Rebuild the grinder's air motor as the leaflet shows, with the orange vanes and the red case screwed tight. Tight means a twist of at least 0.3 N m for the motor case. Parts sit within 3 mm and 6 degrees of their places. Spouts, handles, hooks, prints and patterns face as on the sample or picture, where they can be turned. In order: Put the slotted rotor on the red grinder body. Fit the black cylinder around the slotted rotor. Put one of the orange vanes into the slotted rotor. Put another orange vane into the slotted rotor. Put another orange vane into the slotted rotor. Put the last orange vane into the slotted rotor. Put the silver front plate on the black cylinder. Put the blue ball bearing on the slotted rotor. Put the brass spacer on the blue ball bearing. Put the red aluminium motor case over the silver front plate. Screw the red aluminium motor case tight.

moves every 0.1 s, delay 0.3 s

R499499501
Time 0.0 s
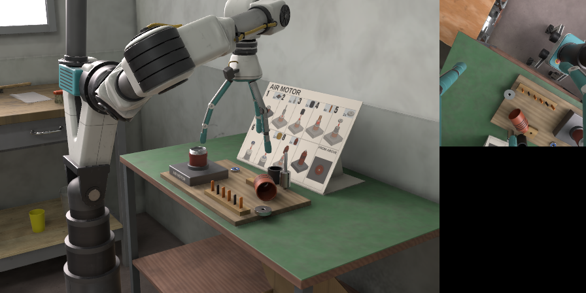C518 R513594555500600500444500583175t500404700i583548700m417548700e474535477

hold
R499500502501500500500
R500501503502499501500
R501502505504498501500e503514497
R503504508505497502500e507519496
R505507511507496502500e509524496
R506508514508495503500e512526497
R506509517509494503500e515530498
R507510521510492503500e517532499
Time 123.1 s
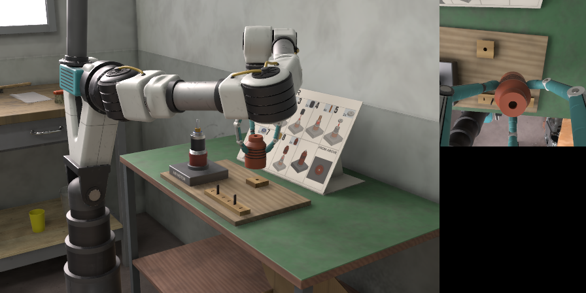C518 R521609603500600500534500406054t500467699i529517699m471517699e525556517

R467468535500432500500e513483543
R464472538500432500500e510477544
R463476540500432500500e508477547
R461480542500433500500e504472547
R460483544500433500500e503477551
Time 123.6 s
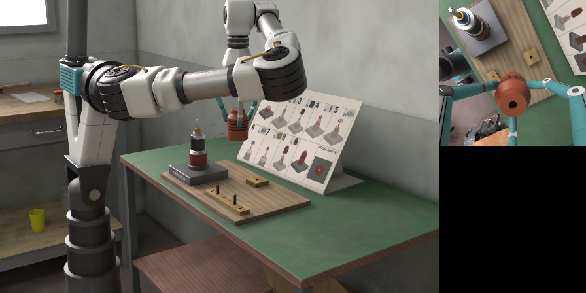C518 R507595617500600500598500479054t500467699i529517699m471517699e531548536

R459486544500433500500e502484555
R459487544500433500500e499484554
R461492542500433500500e496487553
R464497539500433500500e497495548
R472510529500443500500e500508538
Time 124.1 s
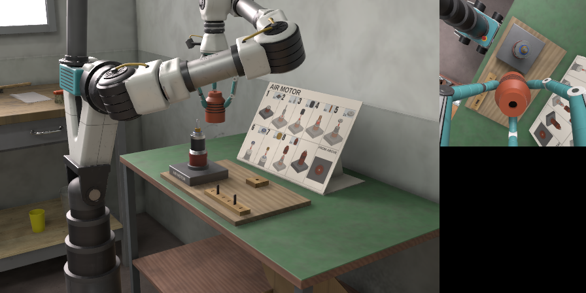C518 R490588635500600500570500572054t500467699i529517699m471517699e532537561

R483526517500462500500
R493535506501481500500
R498534501
R499524499
R498512500
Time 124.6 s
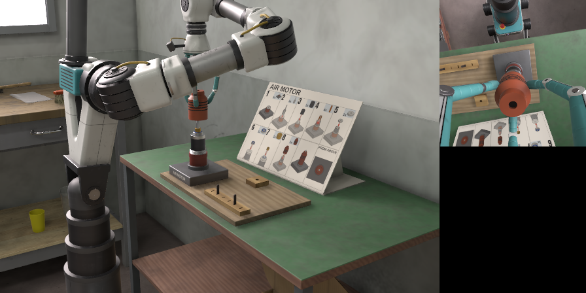C518 R480594647501600500504500600054t500467699i529517699m471517699e531539577

R498504500500500500500
hold
hold
Rt500515497i480487494m521488494
R498499501
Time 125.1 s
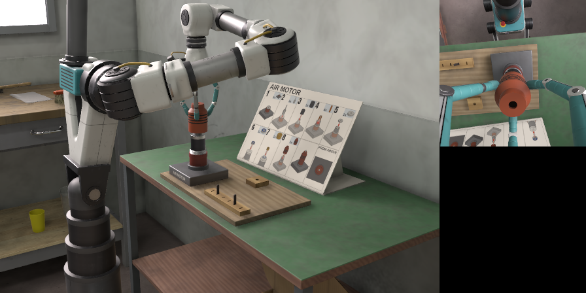C518 R480601646500600500503499600054t500467699i529517699m471517699e532543577

R498504501
R498510501
R498517500
R499521500
R499522501e503511496
R498521501
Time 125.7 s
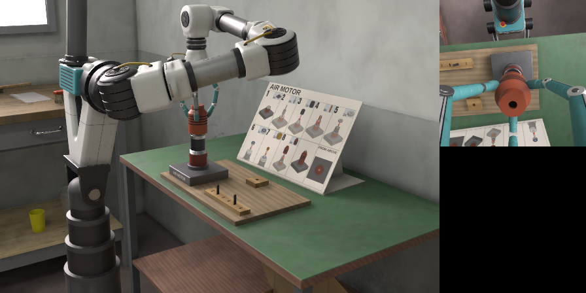C518 R480603647500600500503500600054t500467699i529517699m471517699e533545577

R498518500
R498515500
R499512500
R499510500
R498508500i480488494m520487494
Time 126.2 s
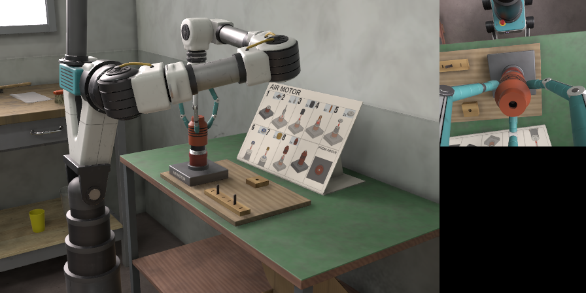C518 R480612647500600500503500600054t500467699i529517699m472517699e534549577

R498506501
R498504501
hold
hold
R499500500500511500500
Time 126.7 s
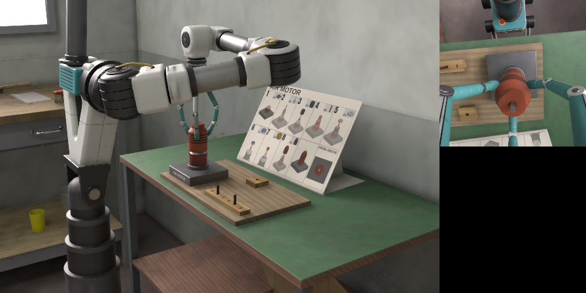C518 R480617647500600500503500600053t500467699i529517699m472517699e534552577

R499500500500525500500t500517497i478488494m521486494
R499500500500543500500e500493494
R499500500500558500500
R499500500500567500500
R499501500500571500500e499489494
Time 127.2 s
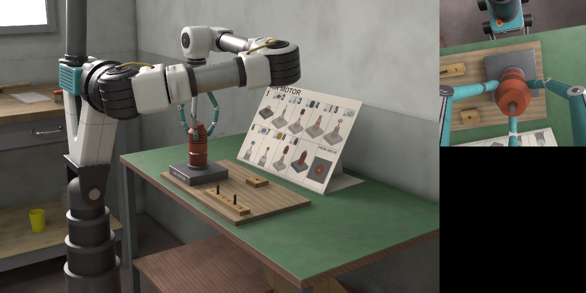C518 R480617647500600500520500598053t500467699i529517699m472517699e534551577

R499501500501572500500t500516497i479488494m520486494
R499500500501572500500
R499500501501572500500e498488494
R499500500500572501500
R499500501500572501500
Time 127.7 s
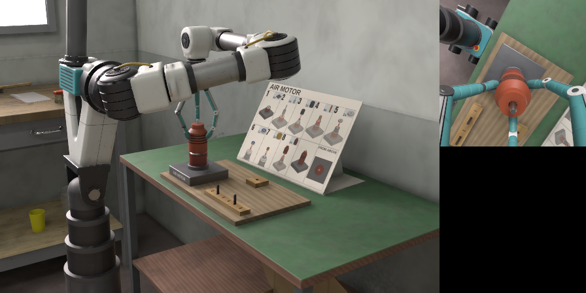C518 R480617647501600500593499537053t500467699i529517699m471517699e533545576

R499501500500571500500t500515497i480489495m520487495e498487494
R499501500500571500500
R499500501500571500500e496483494
R499500501500572500500
R499500501500572500500
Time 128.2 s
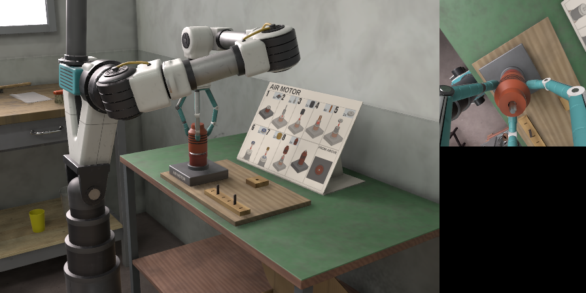C518 R480617647500600500577500437053t500467699i528517699m471516699e532540575

R499501501500572500500
R499501500500571500500i482488495m520488494e495484495
R499500500500571500500
R499501501500571500500
R499501501500572500500e493482496
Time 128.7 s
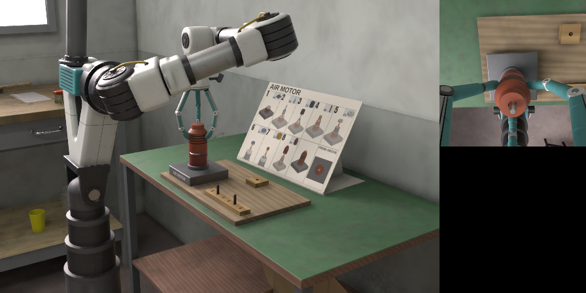C518 R480617647500600500482500402054t500467699i528517699m471517699e529533574

R499500501500572500500
R499500501500572500500
R499500501500570500500
R499500500500563500500e491483497
R499500500500552500500i480488494m519486494
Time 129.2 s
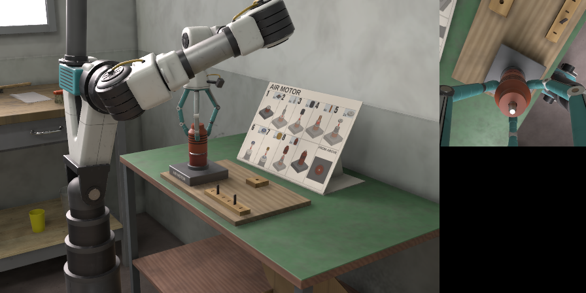C518 R480617647500600500405500468054t500467699i529517699m472517699e526524574

R499500500500534500500
hold
R499500500500506500500
hold
hold
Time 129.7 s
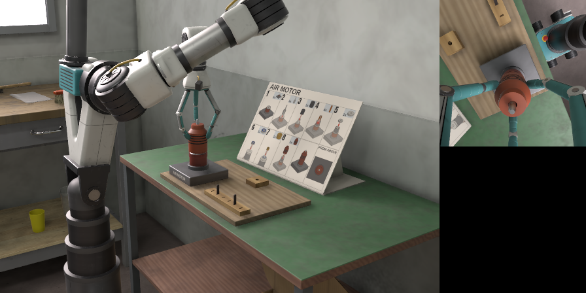C518 R480617647500600500410500544053t500467699i529516699m472517699e523519573

hold
R499501500t500508499i490494498m510493498
R499501500500498500500t500501500i500500501m500500501
Rt500499500i501500500m499500500
R499501500500495500500t500498500i501501500m499501500
R499500501500486500500t500498500i502500500m499501500
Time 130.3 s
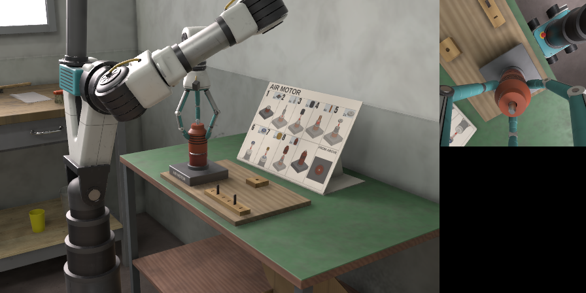C518 R480617647500600500411500546055t500466699i530517699m471517699e523518573

R499500501500474499500t500497500i502501500m498501500
R499499500500457499500t500497500i504501500m497502500
R499499500500443499500e509516498
R498499500500434500500t500498500i502501500m498501500
R498499500500430500500
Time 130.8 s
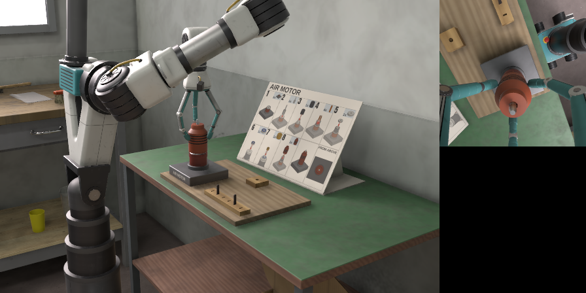C518 R480617647501600501402500520062t500463699i533519699m468519699e524521573

R498499501500429499500m499500500e510521499
R499499501500429499500
R499499501500429499500e507516499
R498499500499429499500
R498499500500429499500
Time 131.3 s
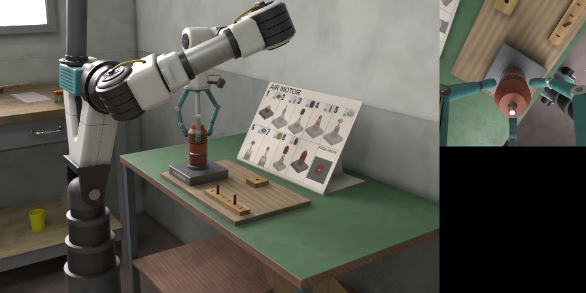C518 R480617647500600501431501427066t500461699i534519699m466520699e528530574

R498500500500429499500
R499500500500429500500e506518498
R499499500499429499500
R499499501500429499500
R498499500500429499500
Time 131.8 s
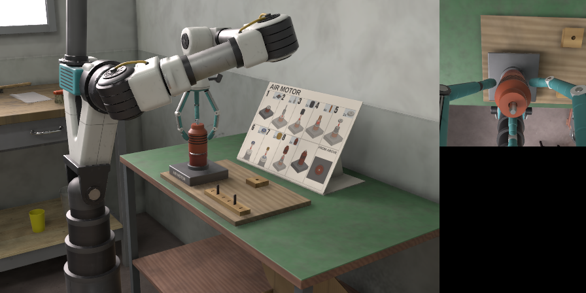C518 R480618646500600501530501405066t500461699i534519699m466520699e531537574

R499499500500429500500e505515499
R499499500499429500500
R498499501499429499500
R498499501500429499500e503513500
R498499501500429499500
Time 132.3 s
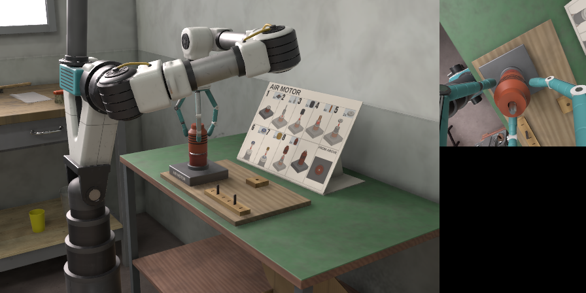C518 R480617647500600501598500479066t500461699i534519699m466520699e533543575

R499499500500429500500
R499500500499429500500e503515500
R499500500499431500500
R499499500500438499500
R498499500500448499500e501508500
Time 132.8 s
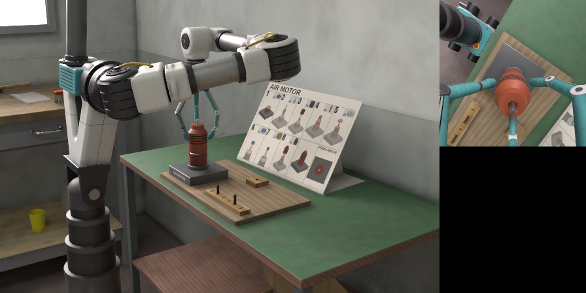C518 R480617647500600501566499575066t500461699i534519699m466520699e534549576

R498499500500466499500
hold
hold
hold
hold
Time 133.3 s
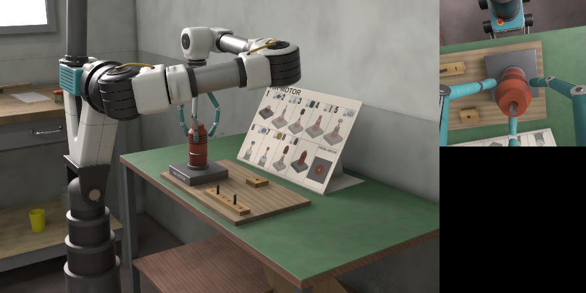C518 R480617647501600501504499600066t500461699i534519699m466520699e534552577

Rt500502500i498499500m502499500
Rt500504500i496498500m504498500
R499499501500501500500i496498500
Rt500504500i496498500m504498500
R499499500500502500500t500503499i495497499m505497499
R498499500500504500500t500510498i486492497m513492497
R498499500500513500500t500517496i478488494m520488494
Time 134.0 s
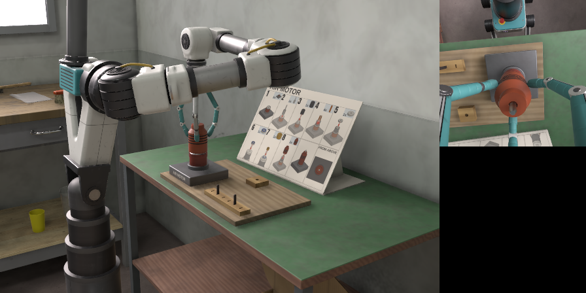C518 R480617647501600501503499600058t500464699i531518699m470518699e534552577

R499499500500525500500t500518496i477487493m521487494
R499499500500542500500e500493494
R499499501500557500500t500516497
R499499501500566500500i477488494
R499499501500570500500i477489494e499490495
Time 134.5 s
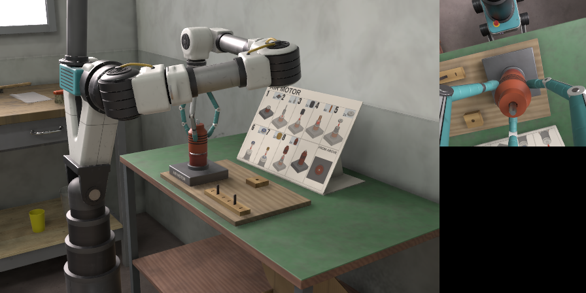C518 R480617647500600501530499595053t500467698i529516699m472517699e534551577

R499499500501571500500
R499499500501571500500e498488494
R499499500501571500500
R499499501500571501500e498486494
R499499501500571501500
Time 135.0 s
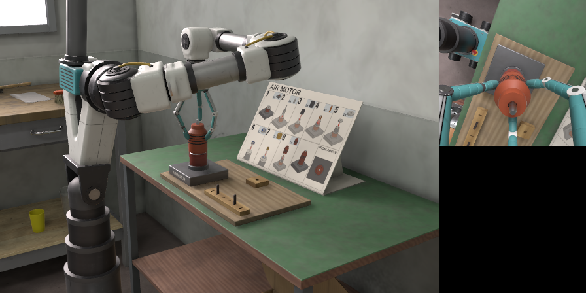C518 R480618647501600501597499525053t500466698i529516699m472516699e533546576

R499499501500571500500
R499499500501571500500
R499499500501571500500e496486494
R499499500501571500500
R499499501500571500500
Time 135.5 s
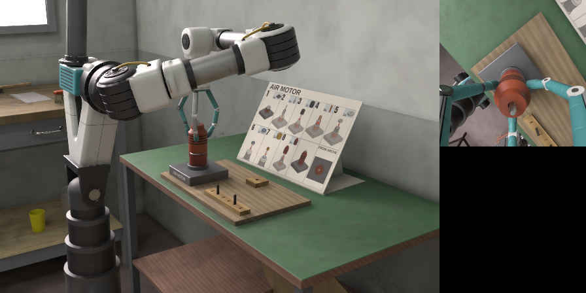C518 R480618647500600500569500428053t500467698i528516699m471516699e532540575

R499499501500571500500e495483496
R499499501500571500500
R499499500500571500500
R498499500500571500500
R499499501501571500500e493483496
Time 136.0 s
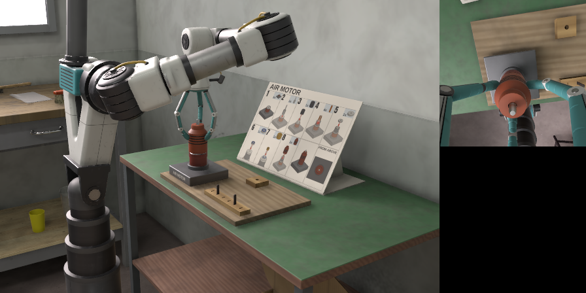C518 R480618647501600500471500404053t500467698i528517699m471517699e529533574

R498499501501571500500t500515497i480488494m521488494
R499499501501571500500
R499499501500570500500e492481496
R499499501500563500500
R499499501500553500500t500514497i478490494m520486494
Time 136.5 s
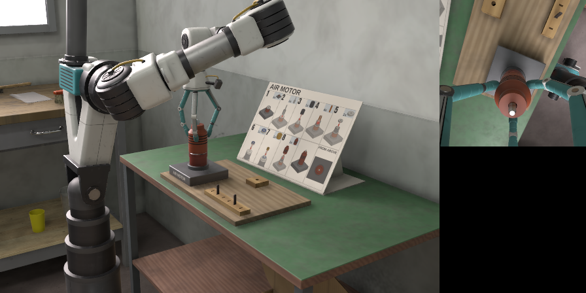C518 R480618647501600501402501478053t500467698i529516699m472518699e526525574

R499499500500534500500
hold
R499499501500506500500
hold
hold
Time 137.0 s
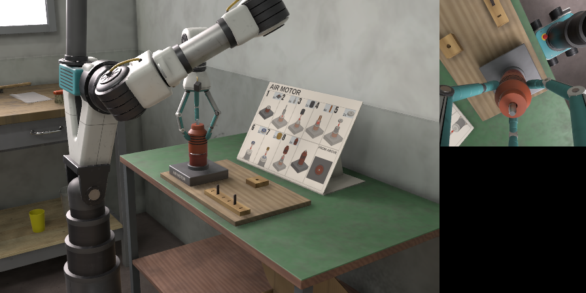C518 R480618646501600500410500544053t500467698i529517699m472518699e523520574

hold
R499499501500499500500t500507499i488494498m511493498
Rt500501500i500500501m500500501
R499499501500498500500t500499500i501500500m499500500
R499499501500496500500t500498500i501501500m499501500
R498499500500486500500i501501499m498501499
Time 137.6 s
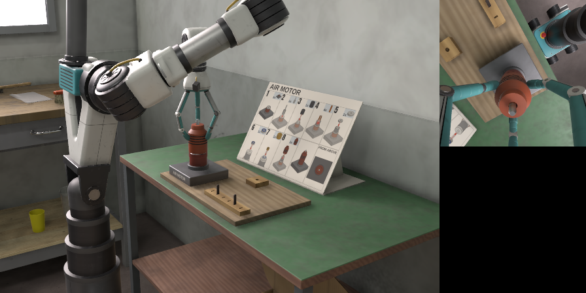C518 R480618647500600500411500546055t500467699i530517699m471518699e523520574

R498499500500474499500t500498500i502501500m498501500e504506497
R498500500500457499500t500497500i503501500m497502500
R498500500500443499500
R498499500500434500500t500497500m498501500e509520499
R499499500500431500500m498500500
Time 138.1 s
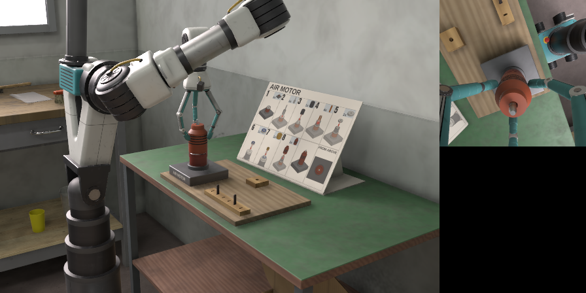C518 R480618647501600501404500527060t500464699i532519699m469519699e524521573

R499499500499430499500
R499499501500429499500t500499501
R499499501500429499500e508518498
R499499500500429499500
R498499500500429499500
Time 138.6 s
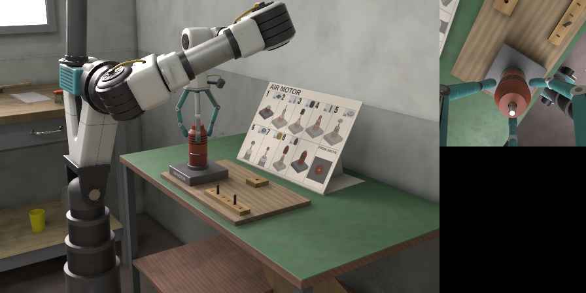C518 R480618647500600501431501427066t500460699i534519699m466520699e528530574

R498499500499429499500e506516500
R498499501499429500500
R499500500499429499500
R498499500500429500500e505516498
R499500500500429500500
